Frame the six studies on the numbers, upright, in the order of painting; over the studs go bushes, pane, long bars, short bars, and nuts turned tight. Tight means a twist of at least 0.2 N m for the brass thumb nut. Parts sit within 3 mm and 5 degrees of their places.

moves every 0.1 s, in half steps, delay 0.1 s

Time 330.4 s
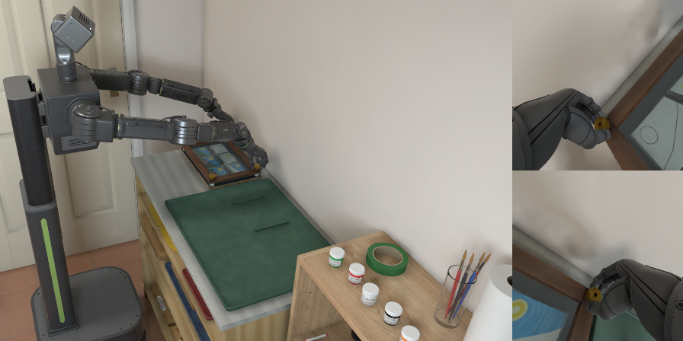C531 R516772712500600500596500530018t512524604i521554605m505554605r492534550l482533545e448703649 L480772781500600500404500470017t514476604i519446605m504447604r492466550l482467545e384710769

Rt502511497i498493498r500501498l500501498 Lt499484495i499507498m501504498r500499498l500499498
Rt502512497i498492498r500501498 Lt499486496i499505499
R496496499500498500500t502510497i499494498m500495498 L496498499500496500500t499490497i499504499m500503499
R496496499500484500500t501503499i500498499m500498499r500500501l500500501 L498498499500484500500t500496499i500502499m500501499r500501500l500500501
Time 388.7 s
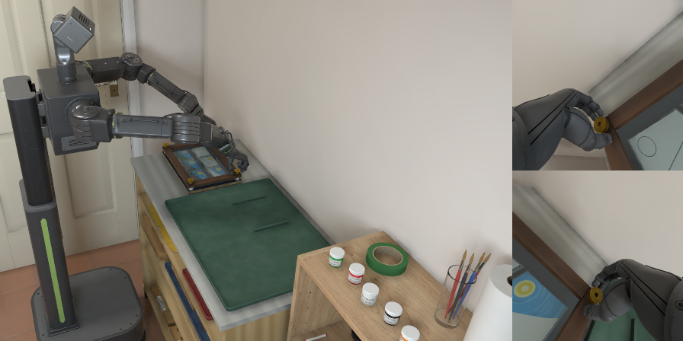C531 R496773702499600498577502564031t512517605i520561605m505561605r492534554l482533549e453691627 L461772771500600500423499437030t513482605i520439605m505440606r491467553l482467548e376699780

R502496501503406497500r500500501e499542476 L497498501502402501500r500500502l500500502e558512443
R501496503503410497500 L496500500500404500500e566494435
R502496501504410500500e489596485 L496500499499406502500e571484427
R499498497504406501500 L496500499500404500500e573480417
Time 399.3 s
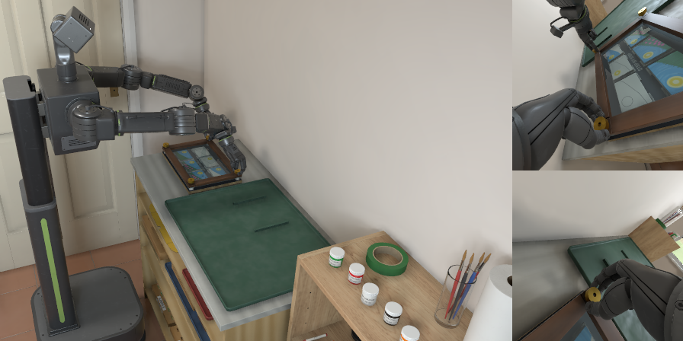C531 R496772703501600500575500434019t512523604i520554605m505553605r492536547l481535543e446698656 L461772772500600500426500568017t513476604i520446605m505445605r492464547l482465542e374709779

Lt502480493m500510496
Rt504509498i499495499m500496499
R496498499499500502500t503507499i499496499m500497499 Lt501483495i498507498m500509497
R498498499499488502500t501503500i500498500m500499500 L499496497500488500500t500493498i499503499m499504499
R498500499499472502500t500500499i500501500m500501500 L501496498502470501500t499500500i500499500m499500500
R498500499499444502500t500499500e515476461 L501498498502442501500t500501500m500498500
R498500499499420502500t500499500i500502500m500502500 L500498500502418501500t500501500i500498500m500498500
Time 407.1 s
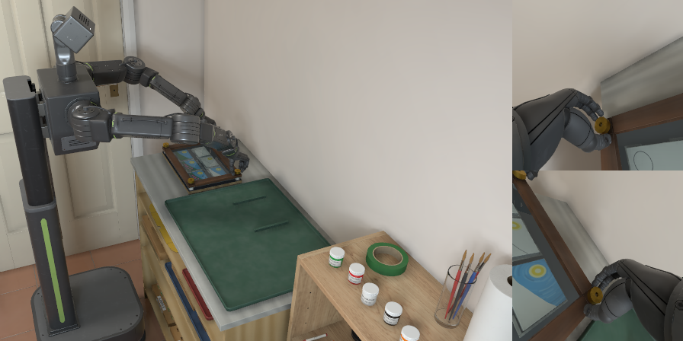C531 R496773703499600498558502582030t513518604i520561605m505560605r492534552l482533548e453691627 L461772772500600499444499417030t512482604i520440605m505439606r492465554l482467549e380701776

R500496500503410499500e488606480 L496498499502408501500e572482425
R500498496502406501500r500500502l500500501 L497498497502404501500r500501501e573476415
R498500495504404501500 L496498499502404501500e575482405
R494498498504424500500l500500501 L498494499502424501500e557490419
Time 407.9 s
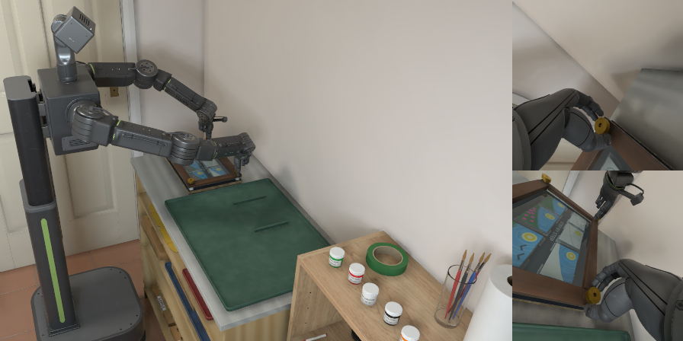C531 R496773703500600500492500600030t513518604i520561605m505560605r492534555l482532550e450708629 L461772772500600500512500401030t512482604i520440605m505439606r492467555l482467550e394697759

hold
Rt500503500i500497500m500497500 L496500500500502500500t501496500i500505500m500505500
R496498499500504500500t500504500i500496500m500496500 L496498500500506500500
R496498500500510500500 L496498500500510500500t500496500i500505500m500506500
R496498500500514500500t500500501i500496500m500496500 L496498500500514500500t500496500i500503500
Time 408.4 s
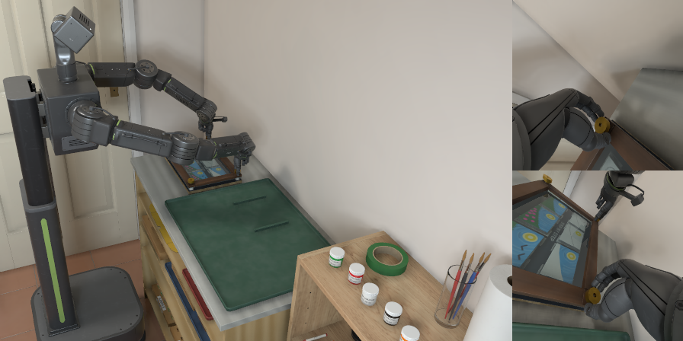C531 R496773703500600500492500600026t513520604i520558605m505558605r492534555l482532550e450708629 L461772772500600500512500401024t513480604i520443605m505443606r492467555l482467550e394697759

R496498500500520500500t500502500i500499500m501500500 L496498500500520500500t500495499i500503499m500503499
R498498499500530500500t501512497i499496499m500496498r500500499l500501499 L496498500500532500500t501485496i499507498m500507497r500500498l501500498e494484517
R498498499498546499500t503524492i499491497m500491496r500500497l501500498 L497498501500546500500t502477492i498512496m499511495
R498496499499568497500t504532486i498486495m499486494 L497498501500568500500t502477492r500500497
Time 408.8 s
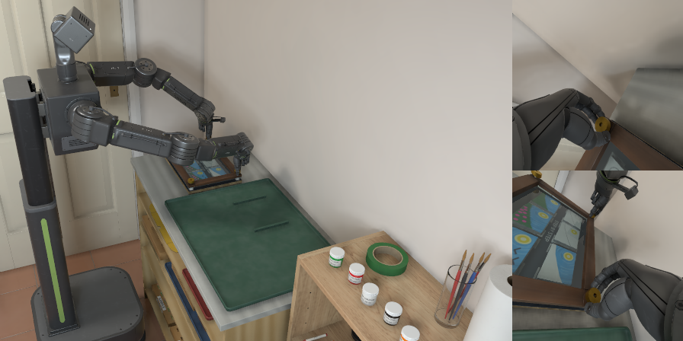C531 R496773703499600500505500600020t513522604i519555605m505555604r492534555l482533549e451707626 L461772772500600500499500400018t513477604i520446605m505447605r492467554l482467549e392694763

R496496500499586497500l501500498 L497498501500586500500t502477491i499512495l500500498
R496496500501596498500t503531486i498484494m499485494r500500498l501500498 L497498501500600500500t502478492i499512496r500500498e444486568
R496498500502602501500r500500498e506454507 L497498501500606500500r500500498l500500498
R496498500504606501500r500500498l500500498 L497498501498610499500r500500498l500499498
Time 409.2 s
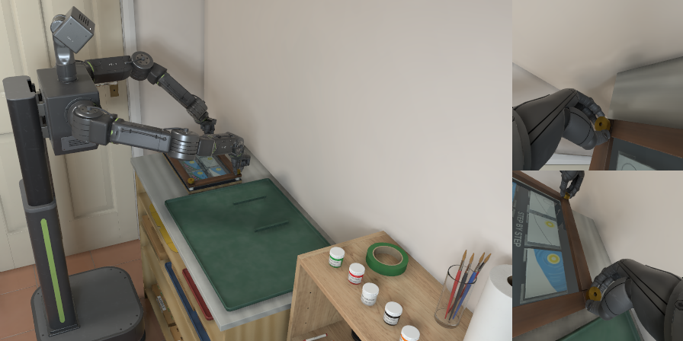C531 R496773703501600498542502591017t513525604i520554604m504554604r492534552l483533547e452700623 L461772772499600500461500408017t513476604i520446605m504448605r492467552l482467547e387691769

R497498501503616499500t503528487i497485495m501487494r500500498l500500498 L498498499498620499500t501481493i499511497m501507497r500500498e437496559
R497496501503624497500t504524490i497487496m501489495r500500498 L496498499498626499500t500483494i499509497m501505497r500500498l500499498
R499496502501618496500t504521492i498489497m501490496r500500498l500501498 L496498499499620497500t500486495m501504498r500499498
R498496499501606496500t504518494i498491497m500491497r500501498e496518565 L496498499499608497500t500488496i499507498l500499498
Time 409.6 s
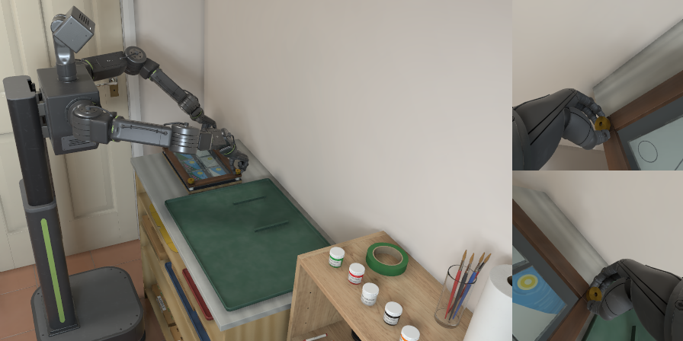C531 R496773703499600499590501544017t511525604i520554605m505555604r492534549l483533545e452699627 L461772772498600500410498456017t513476604i520445605m505447605r492467549l482466544e376690781

R498498499501594498500t505516495i498493497m500492497 L499498497499596497500t501487496i498510497m500507497e480510514
R499498497501590498500t505514496i498494498m500493498l500501499 L499498497499590497500t502482494i498513496m499511496r499499499
R497498497500590500500t505513497r499501499e488508581 L499496497499588497500t503478491i498516494m499513494e473582513
R496498499499590502500t504516495e484494592 L499496497499590497500t503477491e478606502
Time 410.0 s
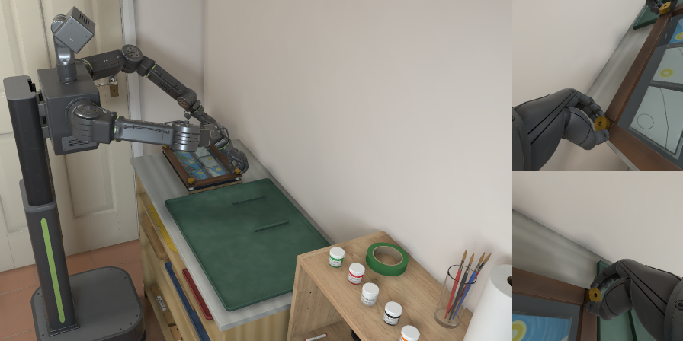C531 R496773703500600501600500494018t511523604i520554604m505554605r492534548l482534543e451701637 L461772772499600501400498508017t512475604i520445605m505446604r492465548l482465543e372694783

R494498498497592501500t504520493i499492497m500491496l500501500e478484603 L496498499499594497500t503475490i497517495m500513495r500499499
R494498498497594501500t504521493i498491497r500501500e470484613 L494498498499596497500i497515495
R497498497498578499500t505523491i498489496m500489495 L495498496497580497500t503476491m500511496
R496496499500552500500t505526489i498487496m499488495 L495498496497552497500t502480493i498513496m500509496r500499500
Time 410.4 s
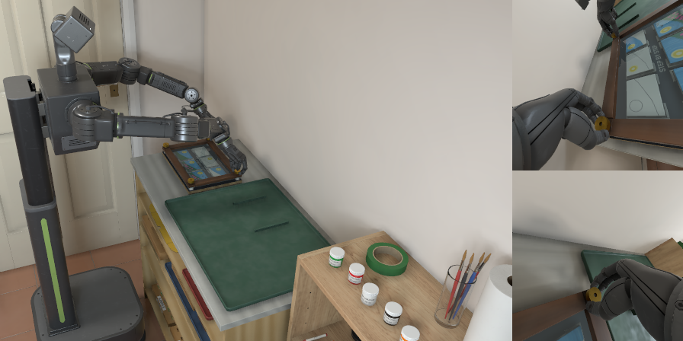C531 R496773703500600500585500448018t512524604i520554604m505554604r491535547l482535543e448698652 L461772772499600501416499554016t512475604i520445605m505447605r492464547l482465543e373707780

Rt505528488m499487494 L495498496498526499500t502485496i499510497m500507498
Lt501490498i499508498m500505499
Rt506526490m500488495 Lt501493498i499506498m500503499
Rt505522492i497489496m501489496 Lt501495499i499505499m500503499
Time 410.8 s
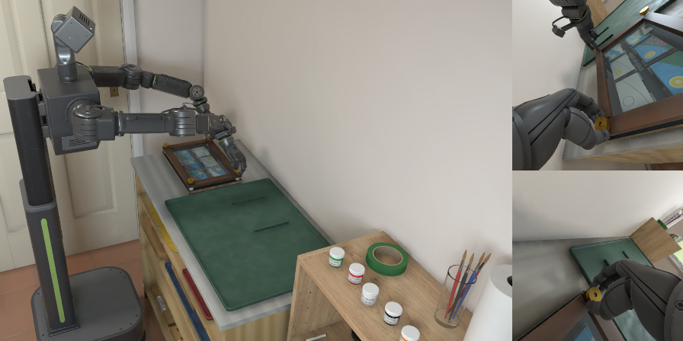C531 R496773703500600500576500435016t511525604i521553605m504554604r492536547l482535543e446698655 L461772772500600499426501567018t512476604i520446605m505446606r492464547l482465543e375708778

R497498497499496502500t504515496i498493498m501493498e497494507 L494498498502496501500t501497499i499503499m500502499
R497498497499482502500t501505499i500498499m500498499e504492495 L496498499502484501500t500499500i500501500m500501500
R498498499500464500500t500500499i501500500m499500500 L498498499502464501500t501500500i501500500m500499500
R498498499500438500500t500500499i501501500m499501499 L498500499502436501500t500501500i500499500m500499500
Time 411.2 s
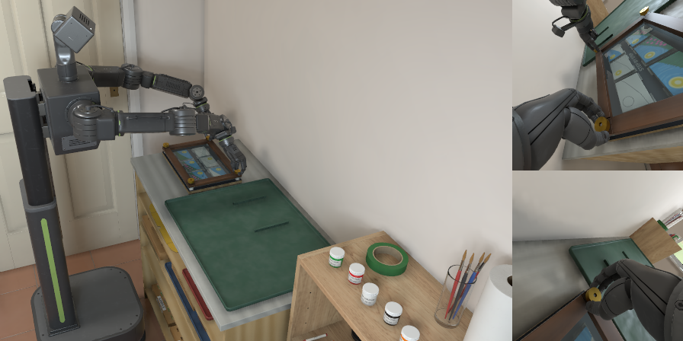C531 R496773703500600500579500438019t512523604i521554605m504555605r492536547l482535543e447697654 L461772772500600500424500565020t511478604i520445606m505446606r492464547l482465543e373708780

R498498499500414500500t500499500i500502500m500502500 L498500499502412501500t500502500i500498500m500498500
R499498497500400500500t499499500i500503500m500502500e524468428 L497498497501398498500t500502500i500497500m500498500
R497498497502396501500t500496500i500505500m500505500r500500501l500500501 L498496495501396498500t501505500i500495500m500494500r500500501l500500501e498442512
R497498497502398501500t500496500i499504500m501503500l500498502 L497496492499398497500t501503500i499496499m500495499r500502503l500501503
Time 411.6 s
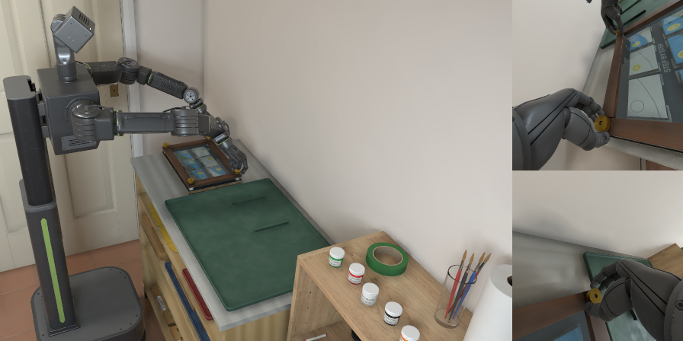C531 R497772703501600500597499478024t512520604i521557605m504557605r492536547l482535543e451692643 L461773773499600501403498524025t511479604i521441606m505443606r492464547l482465543e370699784

R495500496501392503500m501503500r500498505l500499502e512498419 L498498495499390497500i499498499m500497499r500502506l501503504
R497500497499378502500t501499500i499502500r500499503l500498504 L501496498500378496500r500501504l500501503
R497498497500376500500l500500503 L502496501501374496500r500500502
R497498497502386501500r500500502 L502494501501384496500r500500502l500500501e547516462
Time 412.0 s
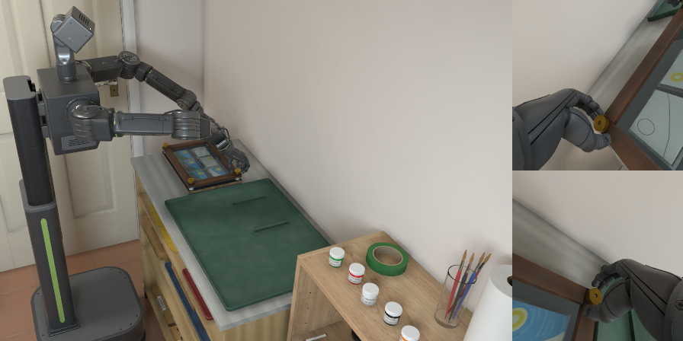C531 R496773703499600499593501537030t512517604i520560605m505560605r492534551l482533546e452691631 L460773772498600500406498465030t512482604i520439605m505439605r492466552l482467547e373699782

R496498499503400499500l501500501 L500496500501396496500l500500501
R500496500503408499500l501500501 L497496501503404499500l500500501
R501494503503412499500r500500502l500500501e496560473 L498498499502406501500r500500502l500500501e558512443
R501494503503412499500l500500501e491596473 L496500499502408501500l500500501e563498436
